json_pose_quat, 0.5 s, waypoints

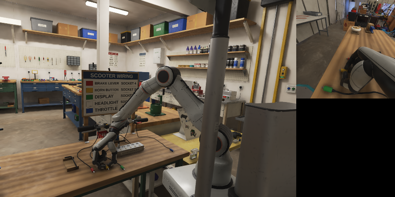R 374 413 1, -46 -10 -88, -14 99 -3, 0, tips 24 50 154, 26 79 157, 9 62 95, -14 59 84, -31 58 77. Camera -478 556 522, 91 -38 -16, -38 -92 5
{"arm": {"position": [0.374, 0.413, 0.001], "rotation": [0.240, 0.063, -0.968, 0.034], "gripper": 0.000, "thumb": [0.024, 0.050, 0.154], "index": [0.026, 0.079, 0.157], "middle": [0.009, 0.062, 0.095], "ring": [-0.014, 0.059, 0.084], "little": [-0.031, 0.058, 0.077]}}

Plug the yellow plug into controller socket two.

{"arm": {"position": [0.412, 0.373, 0.086], "rotation": [0.018, 0.156, -0.986, -0.061], "thumb": [0.024, 0.053, 0.153], "index": [0.026, 0.077, 0.156], "middle": [0.009, 0.062, 0.094], "ring": [-0.015, 0.059, 0.084], "little": [-0.030, 0.058, 0.077]}}
